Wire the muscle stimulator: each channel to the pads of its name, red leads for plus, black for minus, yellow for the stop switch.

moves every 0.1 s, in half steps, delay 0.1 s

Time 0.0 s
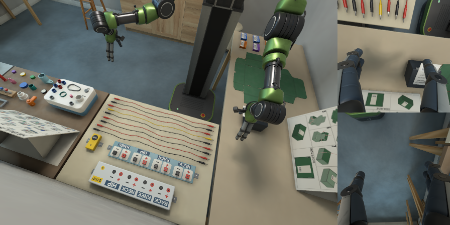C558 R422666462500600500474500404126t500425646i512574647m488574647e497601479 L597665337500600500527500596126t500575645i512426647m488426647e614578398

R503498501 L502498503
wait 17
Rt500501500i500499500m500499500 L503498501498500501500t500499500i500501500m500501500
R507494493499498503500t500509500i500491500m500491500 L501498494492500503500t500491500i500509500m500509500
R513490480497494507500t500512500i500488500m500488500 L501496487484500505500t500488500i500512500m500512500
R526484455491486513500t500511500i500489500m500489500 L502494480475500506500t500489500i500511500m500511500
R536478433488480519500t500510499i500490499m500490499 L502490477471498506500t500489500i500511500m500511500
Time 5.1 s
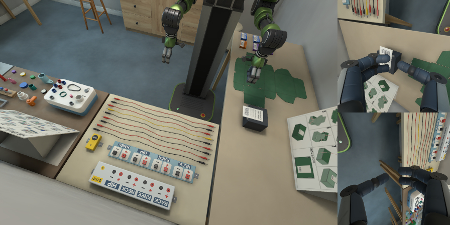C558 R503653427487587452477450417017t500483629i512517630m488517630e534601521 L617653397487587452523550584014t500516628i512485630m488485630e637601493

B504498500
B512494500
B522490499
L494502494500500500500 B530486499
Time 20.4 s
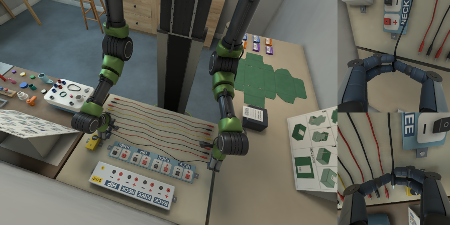C558 R430695334499600496468496405003t500488628i512509630m488509630e450607396 L555674290490594467527534590000t500509627i512492630m488491630e561609379

R501494502494502499500t500506497i500495498m500495497 L495498503499500506500
R503488501489504497500t500509495i500493497m500493496 L489498505496500512500
R504478502480506494500t500506497i500495498m500495497 L479496508490500522500
R503470501470510490500t500503498i500497498m500496498 L470496512489500531500
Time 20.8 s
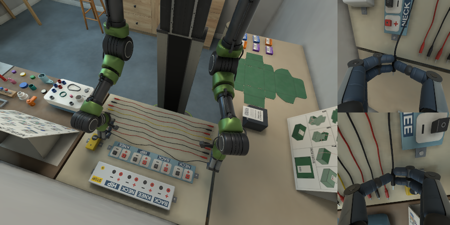C558 R430694334500600494467494406002t500489628i512508630m488508630e450608398 L554674290488593467526536590000t500509627i512492630m488491630e561609379

R506462501464512487500t500502499i500497498m500497498 L462494514487498539500
R507456500461514487500 L458494517486498542500
R509456499462514484500 L457494515484498543500
R508460497462514481500 L457494515484496543500
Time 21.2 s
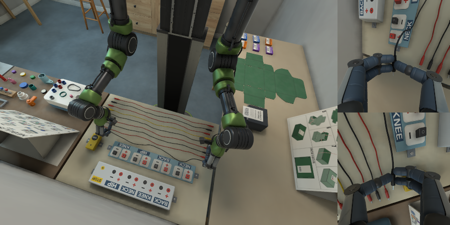C558 R431688334505597475460479411002t500489628i512508630m488508630e454609409 L548673292469586460517546587000t500509627i512492630m488491630e562609385

R510468494463514478500 L456494513487494543500
R511474491464514476500 L455494514487494543500
R512478490465516475500 L455494514487494543500
R511478488466516476500 L454494517487492543500
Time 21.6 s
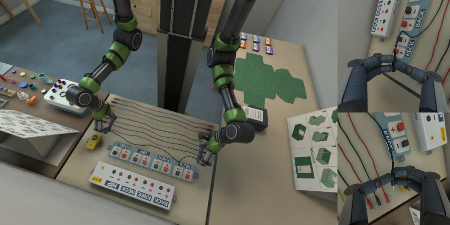C558 R432682332513588454450466421002t500489628i512508630m488508630e458609417 L540671294450573453502556583000t500509627i512492630m488491630e561609391

R512478490466516476500 L454492517490490544500
R511476488465516477500 L452494518490490544500
R512478490466518476500 L453494515490488544500
R514478489466518476500 L451494516490488544500t500485491i500517485m500518486
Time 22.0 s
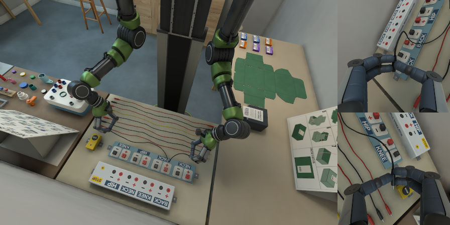C558 R435678329519574436437459434002t500489628i512508630m488508630e461608421 L531670296436554445482559579000t500509627i512492630m488491630e560608396

R514478489466518476500 L451494516492488543500
R514476489465520477500 L450492517493488542500
R514476489467520478500 L446492520493488542500
R514476489467520478500 L444492521494486544500
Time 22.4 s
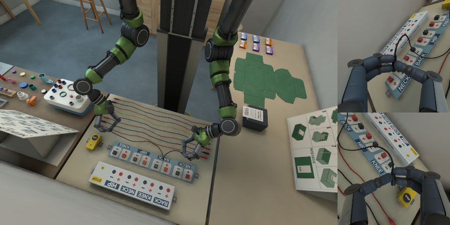C558 R437674326520557420425457450002t500489628i512508630m488508630e465608425 L522669299429534438462555574000t500509627i512492630m488492630e560607400

R513476487467520478500 L443494514496486543500
R515478486467522478500 L441494504498486542500
R513482483467522478500 L438494484497486540500
R512486481468522475500 L433494464498484539500
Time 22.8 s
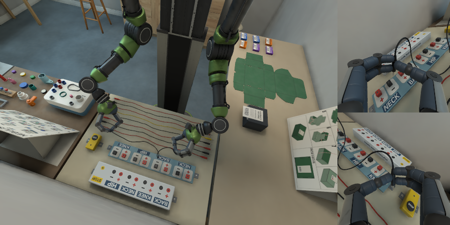C558 R439669324516538409414459468002t500489628i512508630m488508630e469607427 L512667301429514432443545569000t500509627i512492630m488492630e561607401

R510494478470524474500 L428494446501482539500
R507498474471526473500 L422494436503480538500
R506502472472526475500 L418492429506476536500
R505502471475526475500 L416492425509474532500
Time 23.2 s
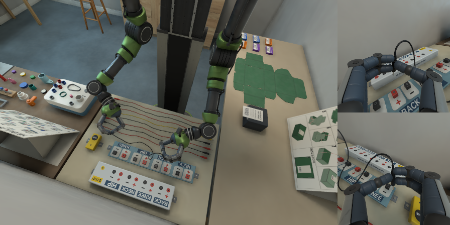C558 R441667319507519402406469488002t500489628i512508630m488508630e468607428 L500666293435498424427530562000t500509627i512492630m488492630e563609391

R505502466475528475500 L421494427513470528500
R504504462480528475500 L430498430517468523500
R500512458485528479500 L448508440519468519500
R497520457490524480500 L465516451520472513500
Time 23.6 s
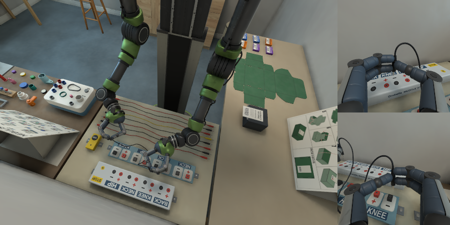C558 R441667313492504400402483507002t500489628i512508630m488508630e464608427 L487665280450493414414512549000t500509627i512492630m488492630e559609377

R497526464496518486500 L483522468518480505500
R498524478501510490500 L491522482513488501500
R501516490 L499516494507494500500
hold
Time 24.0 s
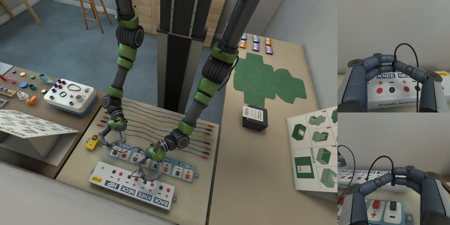C558 R440671307480502402402492519002t500489628i512508630m488508630e459609421 L482668273462500407407503538000t500509627i512492630m488492630e554608370

hold
hold
hold
hold
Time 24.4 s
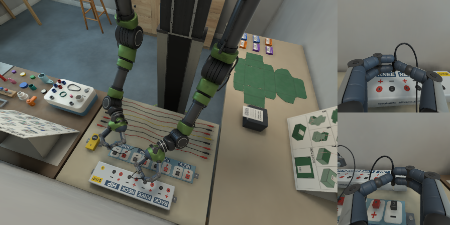C558 R440672306480503402402493520002t500489628i512508630m488508630e459609420 L482669272463501407407502537000t500509627i512492630m488492630e553608369

hold
hold
Lt500486492i500517484
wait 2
R501502502 L501502502
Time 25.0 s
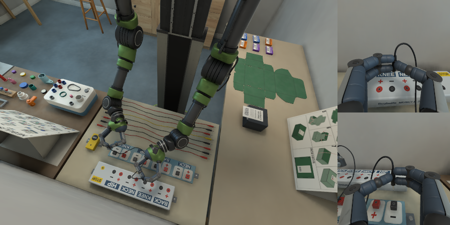C558 R440672306480503402402493520002t500489628i512508630m488508630e459609420 L482669272463501407407502537000t500509627i512492630m488492630e553608369

R501516502e500518500 L501516502e501518502
R501534502e501536502 L501534502e501536502
R501550502e501552502 L501548502e501552502
R501552502e501554502 L501552502e501554502
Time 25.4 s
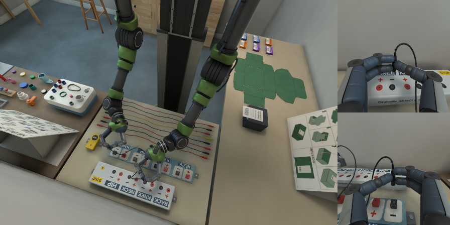C558 R440675306480503402402493520002t500489628i512508630m488508630e459611420 L482672272463501407407502537000t500509627i512492630m488492630e553610369

R501544502e501548502 L501544502e501548502
R501528502e501532502 L501528502e501532502
L501512502
hold
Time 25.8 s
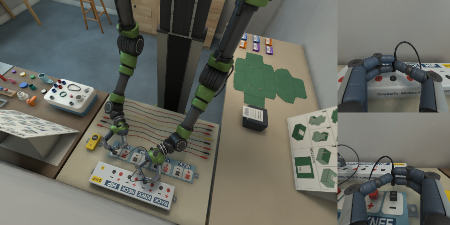C558 R440683306480503402402493520002t500489628i512508630m488508630e459619420 L482680272463501407407502537000t500509627i512492630m488492630e553618369

hold
hold
hold
hold
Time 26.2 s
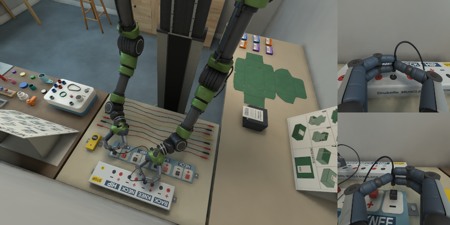C558 R440684306480503402402493520002t500489628i512508630m488508630e459620420 L482680272463501407407502537000t500509627i512492630m488492630e553619369

R501504506494500501500 L501502506498500501500
R502506511489500505500 L504504510495500503500
R501510509489500505500 L503508505
R500510500 L501508497
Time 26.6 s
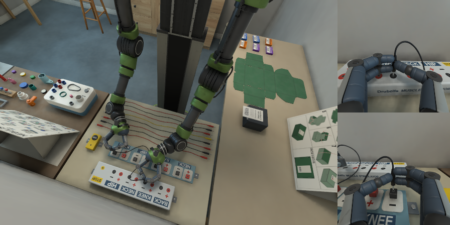C558 R440684307480499402402492520002t500489628i512508630m488508630e458620419 L482681273463500407407502537000t500509627i512492630m488492630e553619369

R499510494 L497508492
R499510491 L497510492
R500508496t500504498i500498499m500497499 L499508494
R501508502 L500508500
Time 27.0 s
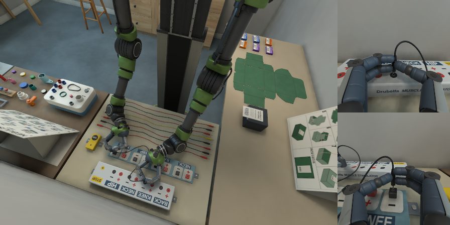C558 R440686306480497402402492520002t500489628i512508630m488508630e456620415 L482683272463499407407501537000t500509627i512492630m488492630e550618365

R502506503 L502508503
R500510504t500504498i500496498m500496498 L500510504
R501512502 L502514503
R500512500t500504498m500495498 L502516503
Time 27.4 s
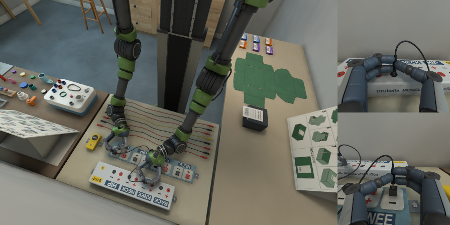C558 R440687307480497402402492520001t500490627i512508630m488508631e456620413 L482683272463498407407502537000t500510628i512493629m488492630e549617362

R501508502t500505497i500497498m500494497 Lt500484491i500506500m500520485
Rt500504499i500497499
R501500502t500503499i500496498m500496498
Ri500496499 Lt500484490i500506499m500522483
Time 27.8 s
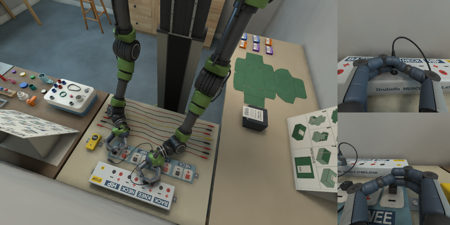C558 R440689306480497402402492520000t500494625i512504628m488504629e455620412 L482685271463498407407502537000t500508629i512502624m488491631e547616360

Rt500504499i500496499m500496499 Lt500483489i500507498
Rt500504498i500496498m500496498
Rt500505498i500495498m500495498 Lt500482488i500507497m500523483
Rt500505497i500494497m500494497
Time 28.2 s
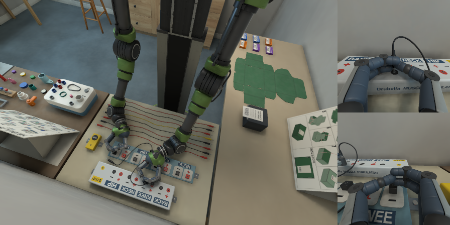C558 R440689307480497402402492520000t500495626i512503628m488503629e455620412 L482685272463498407407501537000t500508630i512503625m488491631e547616360

Rt500503499i500497499m500497499 Lt500481486i500507496
Rt500499502i500500501m500500501
Rt500498503i500501501m500501501
L500502504
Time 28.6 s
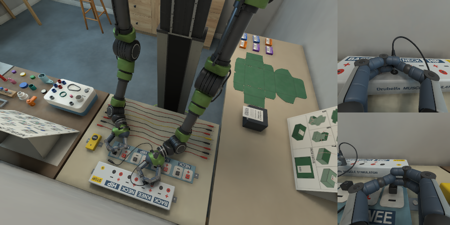C558 R440689306480497402402492520000t500495627i512503630m488503630e455620412 L482685272463498407407502537000t500508630i512503625m488491632e547616360

hold
hold
L503500505t500488492i500505498m500515490
R502498499t500496501i500504500m500504500 L503498505t500498499i500501500m500503499
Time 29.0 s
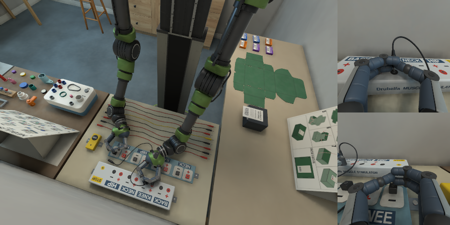C558 R440689306480497402402492520000t500494628i512503630m488503630e455620412 L482685272463498407407502537000t500508630i512503625m488491632e547616360

R502496499507500500500t500491501i500510500m500510500 L500496504506500494500t500501500i500499500m500499500
R502494499515502498500t500489501i500512500m500512500 L499494503509500487500t500503500i500497500m500497500
R503492501521502496500i500510501 L498490501513500483500t500504499i500496500m500495500
R503490501521502496500 L500490500513500483500t500509499i500486503m500491500
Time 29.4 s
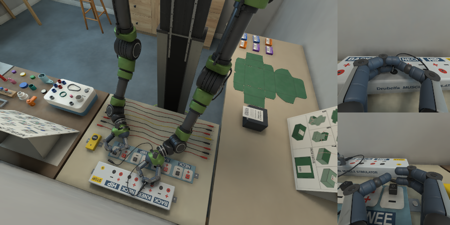C558 R440689306480502402402492520010t500485629i512512630m488512630e456620414 L482685272463503407407504537000t500510631i512502624m488490632e550618364

L502492499i500484505m500494499
R500496500507500500500i500501500 Li500486505
Rm500501500 Li500492503m500499499
R500498500 L500498500i500495502
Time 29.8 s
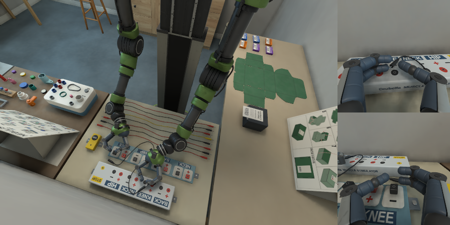C558 R440688306479510403402491520016t500483629i512516631m488516630e458620420 L482684272464510407408509537016t500518630i512487629m488483631e554619370

hold
hold
hold
hold
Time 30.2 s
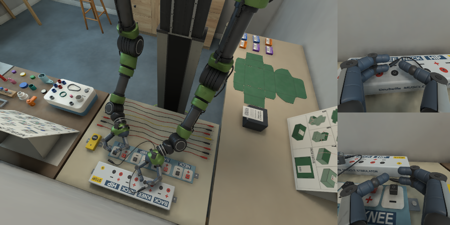C558 R440688306480511403402491520017t500483629i512516631m488516630e458620420 L482684272463510407408509537018t500518630i512484630m488483631e554619370

hold
R503488508 L503488508497500499500
R503474517497502499500 L506474517493502500500
R507454531498502497500 L516452533484508501500
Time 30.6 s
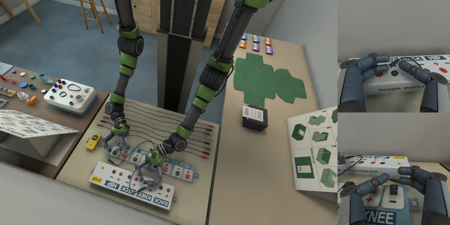C558 R441687306479511403402491520017t500483629i512516631m488516630e459620420 L482683272463509407408509537018t500518630i512484630m488483631e554619371

R513440536500500493500 L528436541476512499500
R518438529507498489500 L553438543470514493500
R523448514514496484500 L576452538467514485500
R525464494522492479500 L598474528469514477500
